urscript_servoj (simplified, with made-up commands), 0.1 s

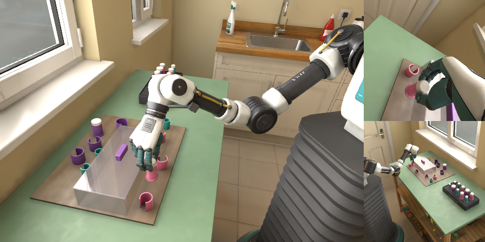R joints 48 -2 73 26 -93 -43, 626 -131 113, 0 0 -100, 63 78 1, 24, tips 15 27 124, 24 66 125, 7 66 126, -10 40 61, -20 39 55. Torso joints 378. Base. Camera 706 400 616, -25 -80 -55, -96 27 5
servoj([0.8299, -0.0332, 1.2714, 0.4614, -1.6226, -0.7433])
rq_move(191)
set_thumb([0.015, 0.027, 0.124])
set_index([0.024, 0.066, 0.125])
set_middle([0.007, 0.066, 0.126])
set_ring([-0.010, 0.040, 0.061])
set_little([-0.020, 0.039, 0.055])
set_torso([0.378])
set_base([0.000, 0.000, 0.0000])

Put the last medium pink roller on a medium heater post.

servoj([0.8495, 0.0177, 1.3914, 0.4773, -1.7291, -0.6411])
rq_move(230)
set_thumb([0.016, 0.036, 0.122])
set_index([0.023, 0.063, 0.124])
set_middle([0.006, 0.060, 0.124])
set_ring([-0.010, 0.040, 0.058])
set_little([-0.020, 0.039, 0.053])
